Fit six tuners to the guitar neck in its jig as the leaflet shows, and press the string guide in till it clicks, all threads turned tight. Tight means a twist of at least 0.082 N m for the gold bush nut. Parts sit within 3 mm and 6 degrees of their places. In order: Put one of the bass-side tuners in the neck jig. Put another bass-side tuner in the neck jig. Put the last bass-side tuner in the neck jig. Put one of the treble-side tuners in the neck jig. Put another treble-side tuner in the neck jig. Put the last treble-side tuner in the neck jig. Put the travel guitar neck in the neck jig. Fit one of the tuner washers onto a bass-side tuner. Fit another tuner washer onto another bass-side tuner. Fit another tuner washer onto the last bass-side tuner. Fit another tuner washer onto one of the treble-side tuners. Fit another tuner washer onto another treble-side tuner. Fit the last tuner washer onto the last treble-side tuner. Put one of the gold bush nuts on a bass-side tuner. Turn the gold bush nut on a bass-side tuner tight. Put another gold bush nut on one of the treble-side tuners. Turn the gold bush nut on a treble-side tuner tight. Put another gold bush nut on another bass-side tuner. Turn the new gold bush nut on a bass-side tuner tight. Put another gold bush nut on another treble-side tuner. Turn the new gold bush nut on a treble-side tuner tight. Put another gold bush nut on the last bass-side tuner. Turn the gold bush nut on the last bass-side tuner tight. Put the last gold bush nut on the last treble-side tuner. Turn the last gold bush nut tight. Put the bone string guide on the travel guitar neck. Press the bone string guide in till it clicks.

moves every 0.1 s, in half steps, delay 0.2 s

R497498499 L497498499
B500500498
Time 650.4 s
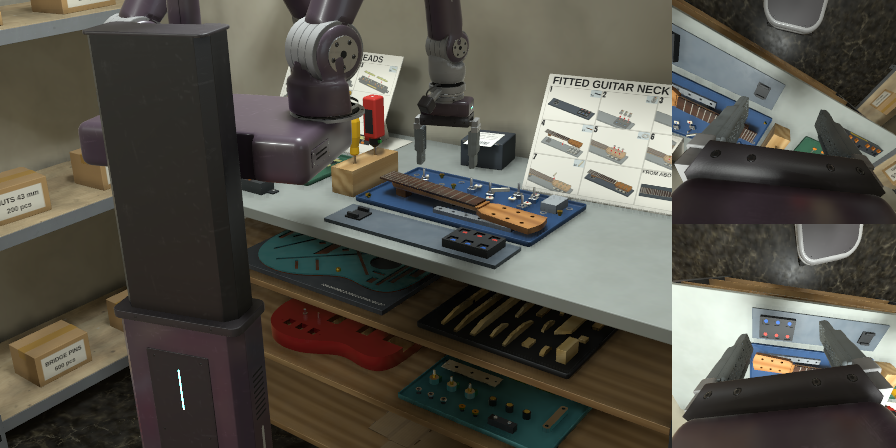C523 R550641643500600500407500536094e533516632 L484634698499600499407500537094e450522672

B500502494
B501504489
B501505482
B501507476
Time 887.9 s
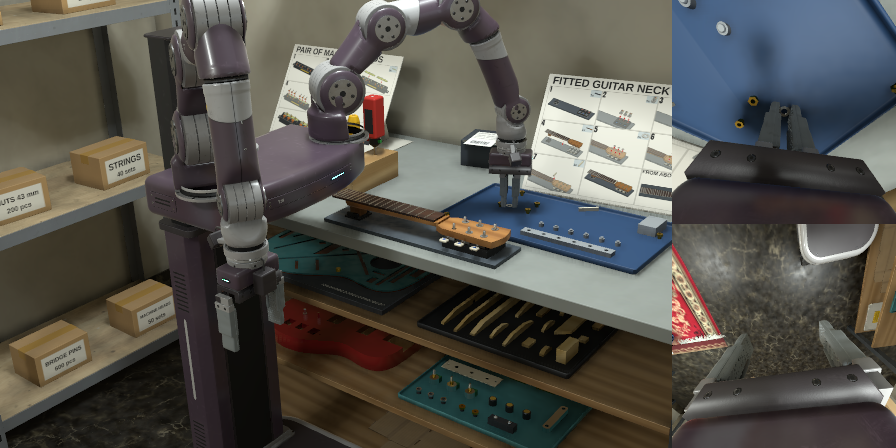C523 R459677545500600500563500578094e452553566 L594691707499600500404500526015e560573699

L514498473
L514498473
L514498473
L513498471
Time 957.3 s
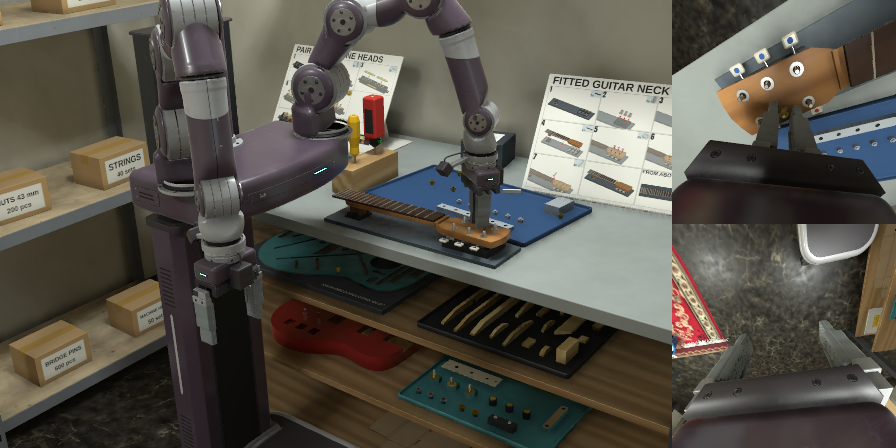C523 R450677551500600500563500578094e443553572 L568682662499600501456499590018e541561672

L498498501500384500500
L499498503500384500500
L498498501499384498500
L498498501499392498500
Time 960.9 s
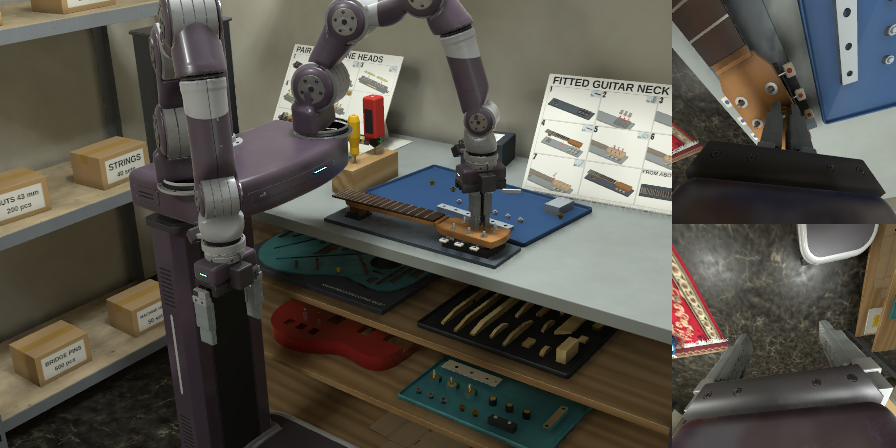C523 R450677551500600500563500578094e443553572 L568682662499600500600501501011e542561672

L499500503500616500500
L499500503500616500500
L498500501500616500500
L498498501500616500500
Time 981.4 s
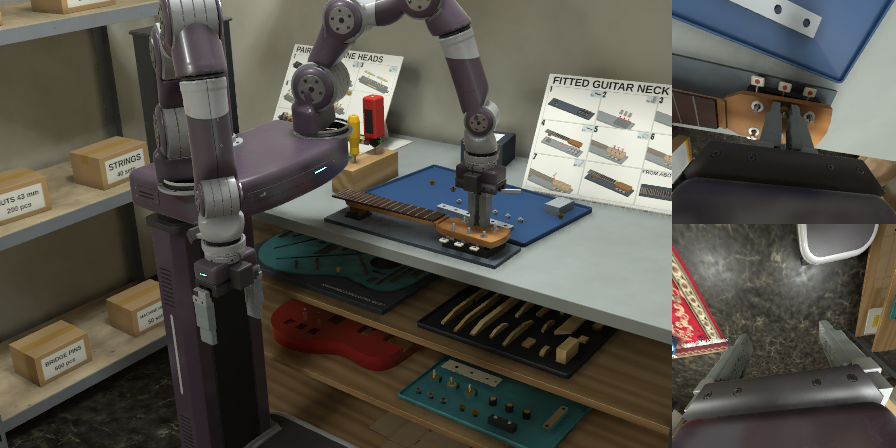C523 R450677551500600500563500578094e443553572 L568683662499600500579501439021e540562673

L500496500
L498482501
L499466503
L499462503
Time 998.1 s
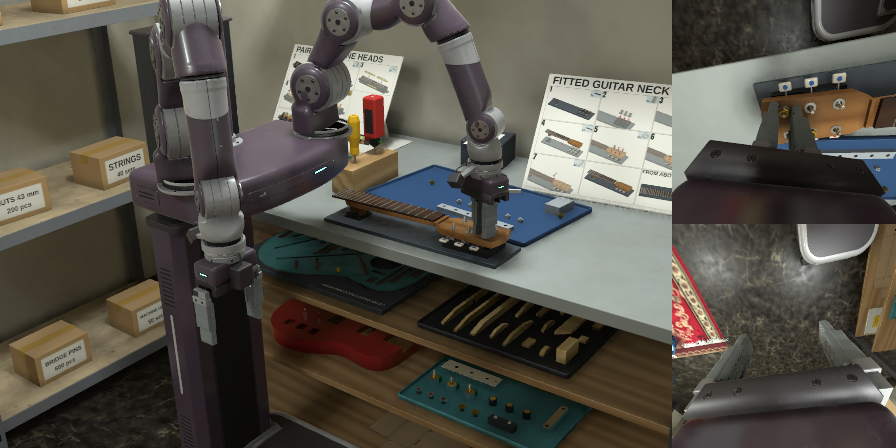C523 R450677551500600500563500578094e443553572 L568682648500600500432500574018e538564664

L499498503500384500500
L499500503500392500500
L498498501499434498500
L498498501499476498500
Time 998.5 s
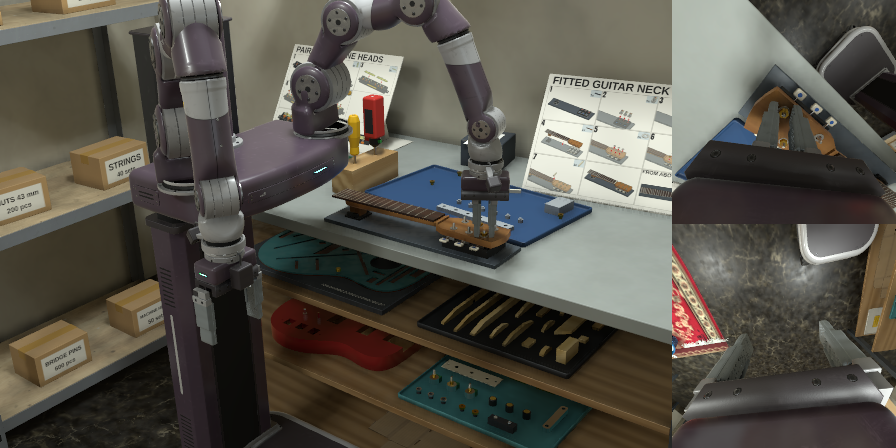C523 R450677551500600500563500578094e443553572 L568682648499600500400499496018e539564664

hold
hold
L500500500500502500489
hold
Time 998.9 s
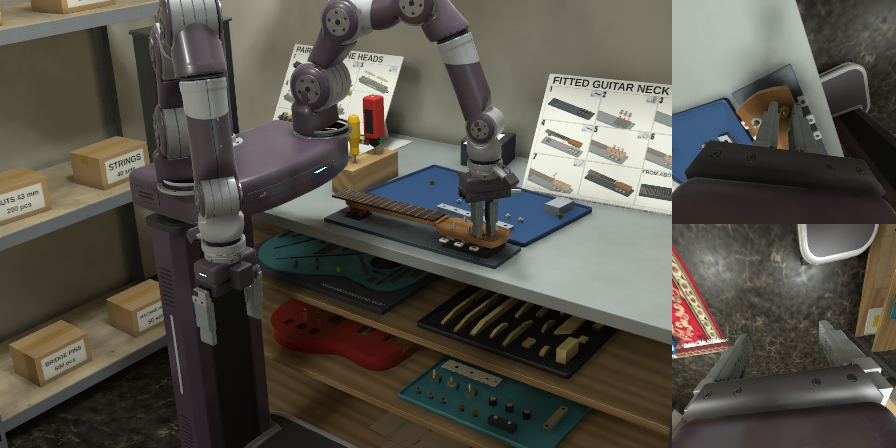C523 R450677551500600500563500578094e443553572 L568682648500600500403500476018e538563665

L499498503
hold
L498498501500508500500
L498498501500548500500
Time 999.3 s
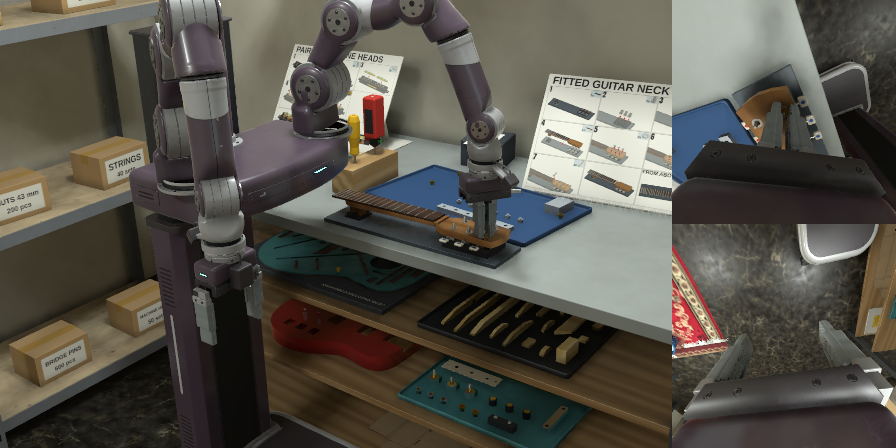C523 R450677551500600500563500578094e443553572 L568682648500600500403500476011e538564665

L499500503500592500500
L499500503500612500500
L499500503502616499500
L499500503502616499500
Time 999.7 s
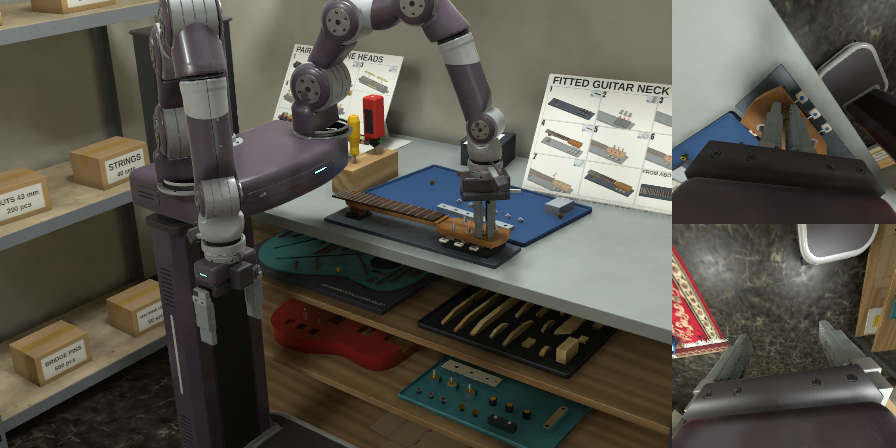C523 R450677551500600500563500578094e443553572 L568682648500600499403500522011e539564665

L499500503502616499500
L499500503500616500500
L498500501500616500500
L499500503502616499500
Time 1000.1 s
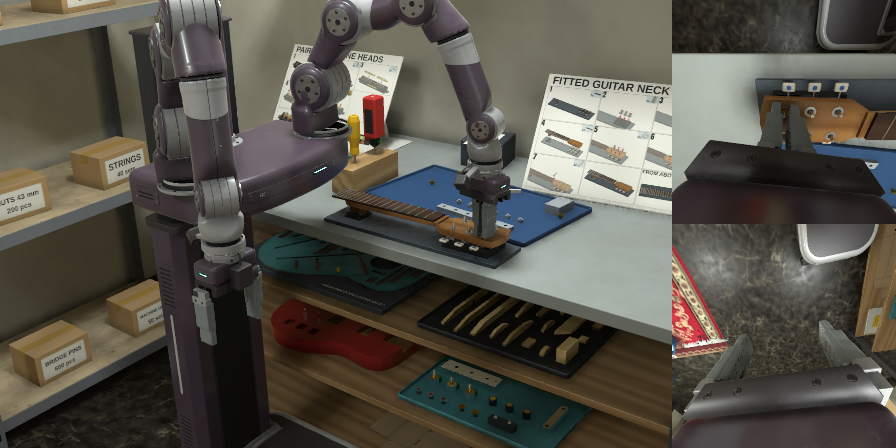C523 R450677551500600500563500578094e443553572 L568682648500600500454500589011e538564665

L499498503502616499500
L498498501500616500500
L499498503500616500500
L499498503502616499500
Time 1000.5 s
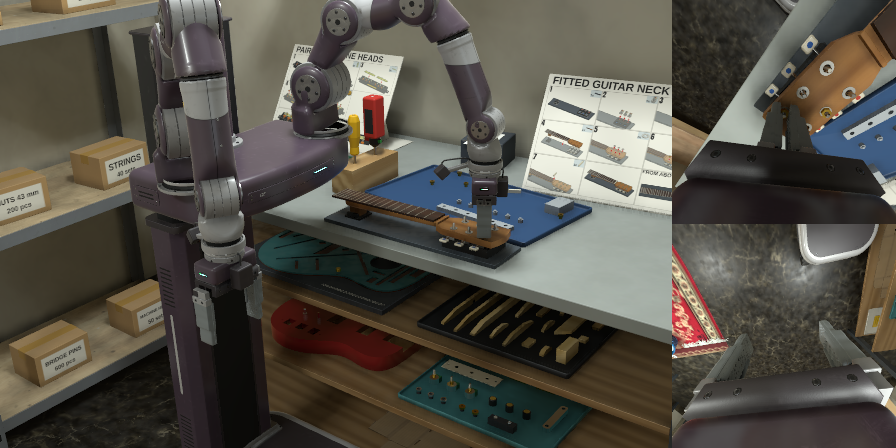C523 R450677551500600500563500578094e443553572 L568682648500600500538500592011e538564665

L498498501501616497500
L498498501502616499500
L499498503500616500500
L499498503500616500500
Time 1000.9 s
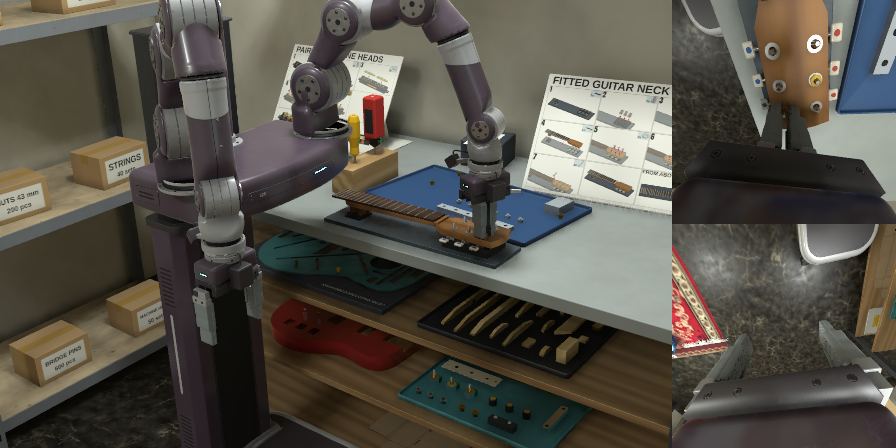C523 R450677551500600500563500578094e443553572 L568682648500600500595500530011e538564664

L498498501501616497500
L498498501501616497500
L498498501500616500500
L499498503500616500500
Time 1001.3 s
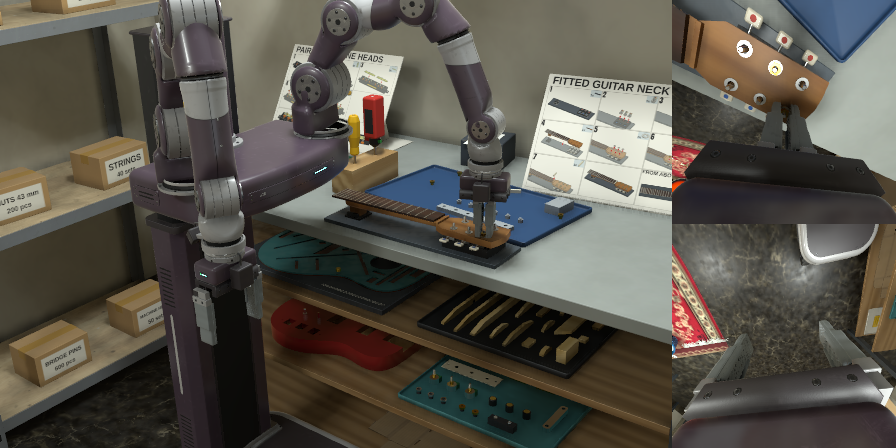C523 R450677551500600500563500578094e443553572 L568682648500600500584500446011e538564664

L499498503500616500500
L498498501502616499500
L498498501501608497500
L498498501499568498500
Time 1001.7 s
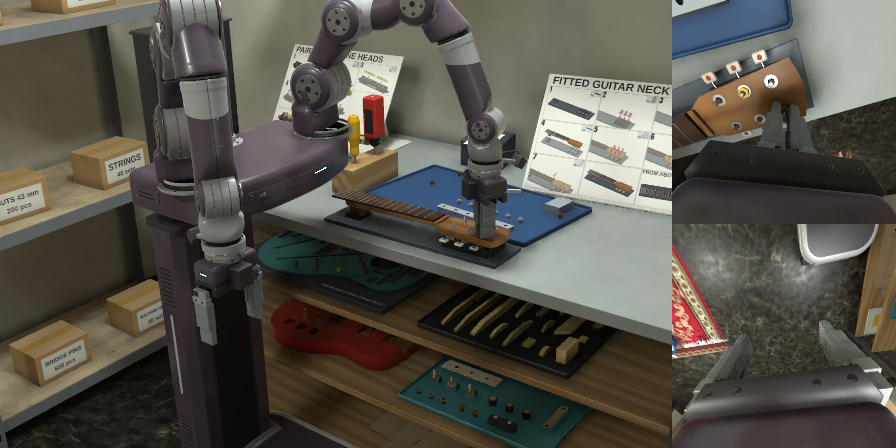C523 R450677551500600500563500578094e443553572 L568682648499600500513500401011e538564664

hold
hold
hold
L499498503500500500510
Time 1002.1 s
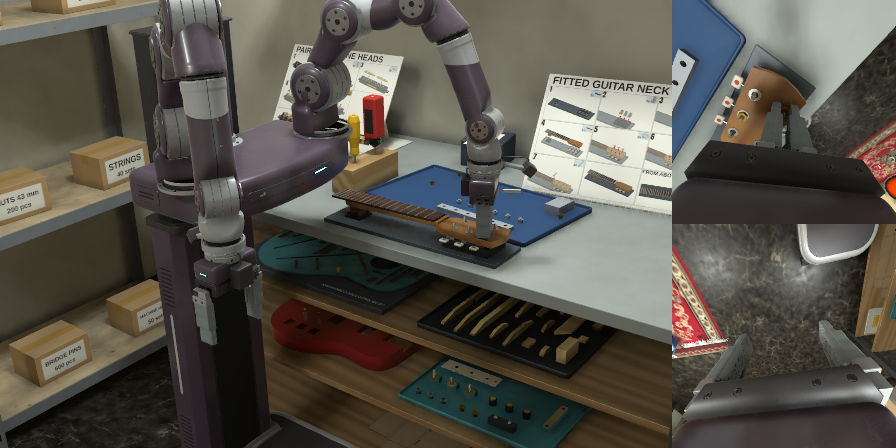C523 R450677551500600500563500578094e443553572 L568682648500600500472500404011e538564664

L499498503500500500507
hold
hold
L498498501500474500500
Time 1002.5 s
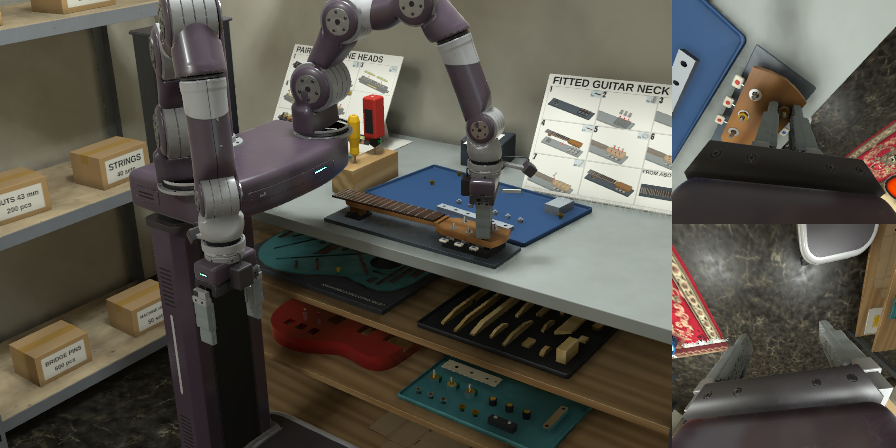C523 R450677551500600500563500578094e443553572 L568682648500600500472500404018e538564665

L498498501498428501500
L498498501498396501500
L498498501500384500500
L498498501500384500500
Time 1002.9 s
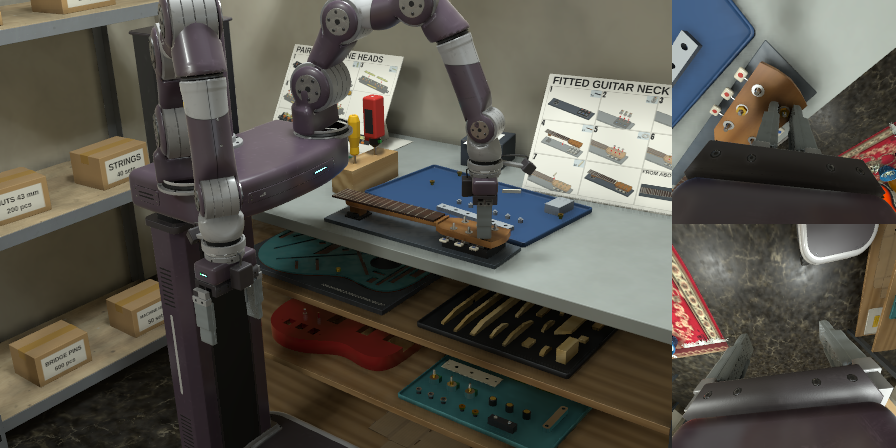C523 R450677551500600500563500578094e443553572 L568682648500600499507499400018e538564665

L500498500498384501500
L499500503498384501500
L499500503500384500500
L498498501501384502500
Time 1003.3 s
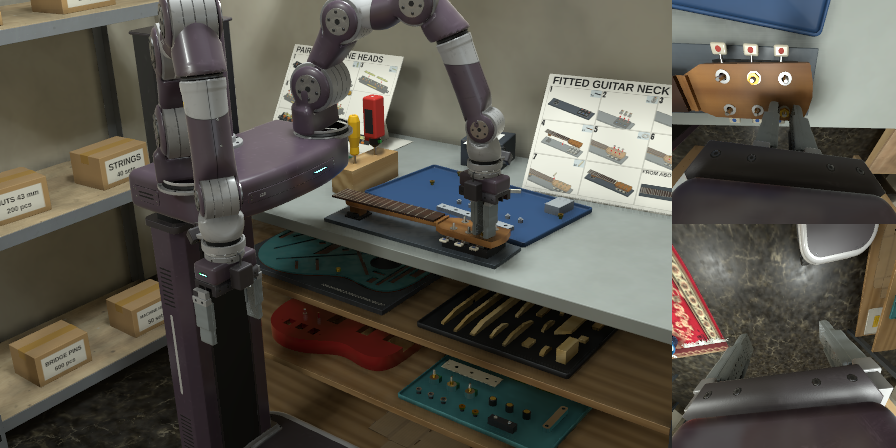C523 R450677551500600500563500578094e443553572 L568682648500600499581500441018e538564665

L498498501498384501500
L498498501498384501500
L499498503498384501500
L499498503500386500500
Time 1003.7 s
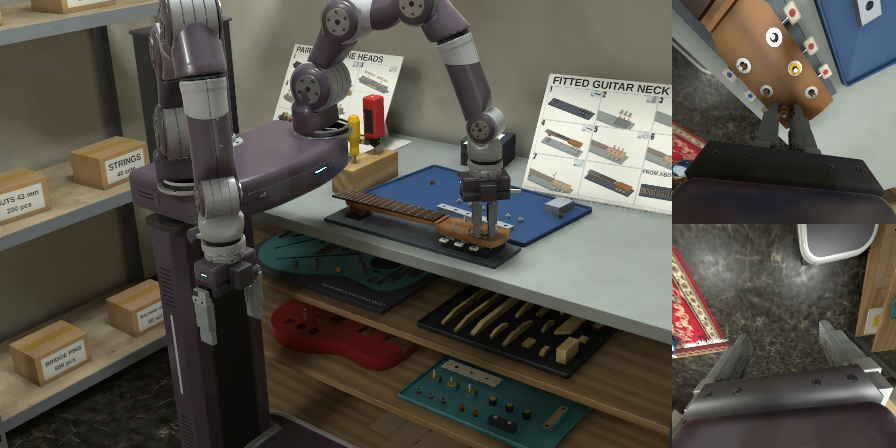C523 R450677551500600500563500578094e443553572 L568682648500600500597500525018e538564665

L498500501500384500500
L498500501498384501500
L498498501498384501500
L498498501498384501500
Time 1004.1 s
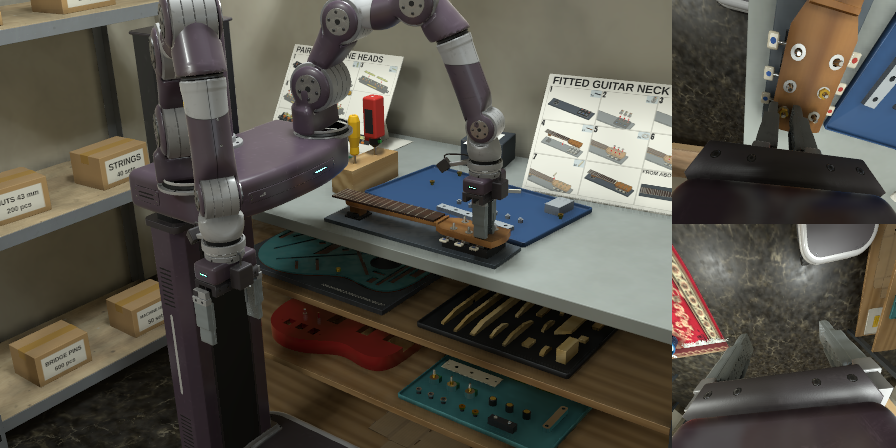C523 R450677551500600500563500578094e443553572 L568682648500600500544500590018e538564664

L500498500498384501500
L499498503498384501500
L499498503500384500500
L498498501500386500500
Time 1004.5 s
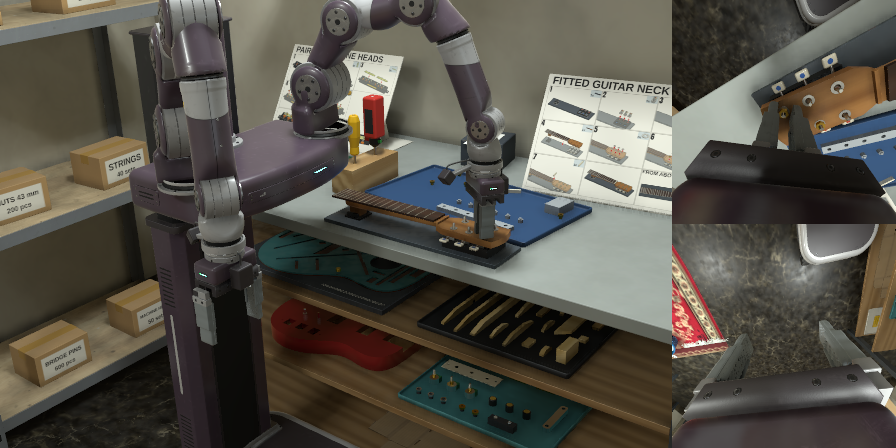C523 R450677551500600500563500578094e443553572 L568682648500600500459500591018e538564665

L498500501498386501500
L498500501498384501500
L498498501500382500500
L500498500500410500500
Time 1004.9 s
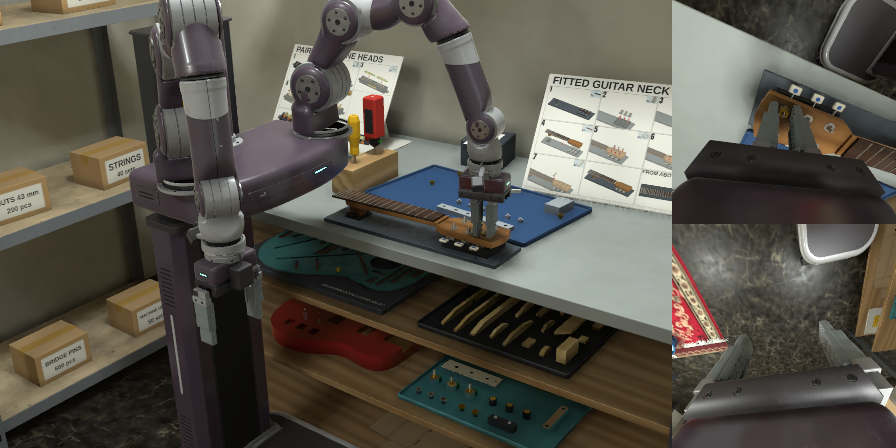C523 R450677551500600500563500578094e443553572 L568682648499600500404500528018e538564665

L499498503500456500500
L499498503
hold
hold
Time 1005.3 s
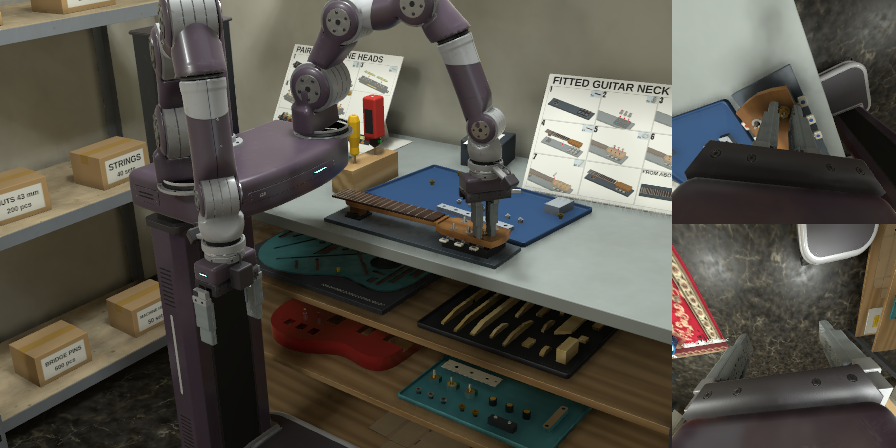C523 R450677551500600500563500578094e443553572 L568682648499600500403499476018e538564664

L498500501500502500489
hold
hold
hold
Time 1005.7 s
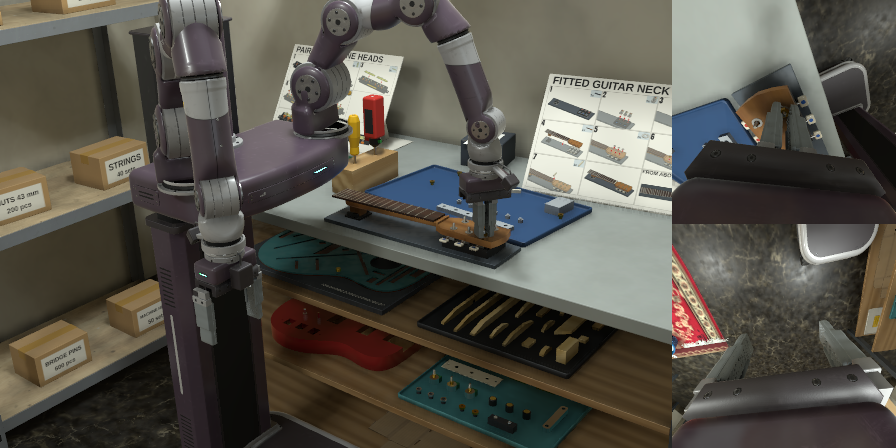C523 R450677551500600500563500578094e443553572 L568682648499600500403500476011e538564664

L498498501499526498500
L498500501499572498500
L498500501500604500500
L498500501500614500500
L498500501500616500500
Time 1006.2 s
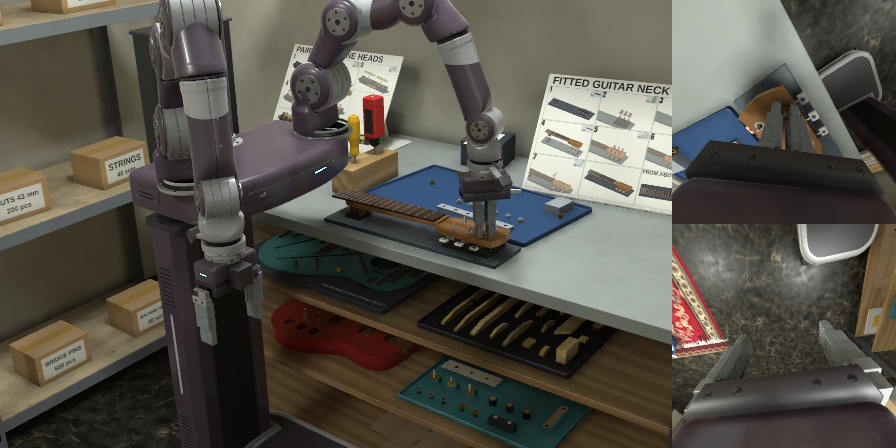C523 R450677551500600500563500578094e443553572 L568682648500600500401500512011e538564664

Re498500501 L498500501502616499500e507498496
L498500501502616499500
L498500501500616500500
L498500501500616500500
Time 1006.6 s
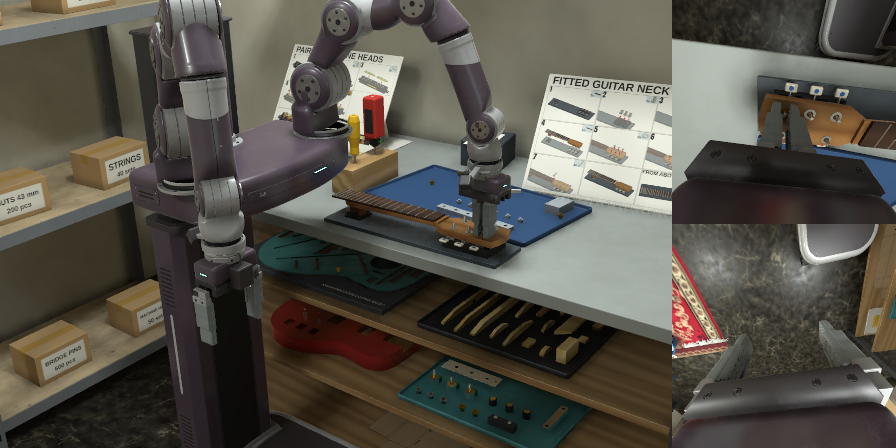C523 R450677551500600500563500578094e443553572 L568682648500600500445500583011e539563664

L498500501502616499500
L498500501502616499500
L499500503500616500500
L499500503500616500500
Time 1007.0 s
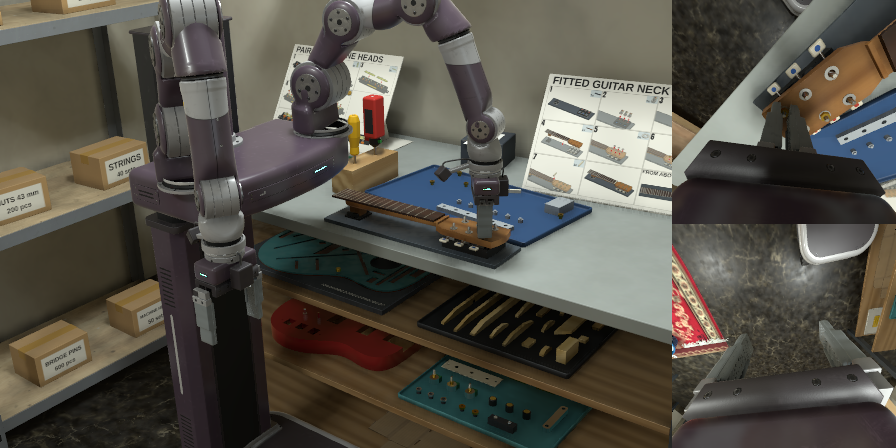C523 R450677551500600500563500578094e443553572 L568682648500600500528500596011e539563664

L498500504502616499500
L499500503502616499500
L499500503502616499500
L499500503502616499500
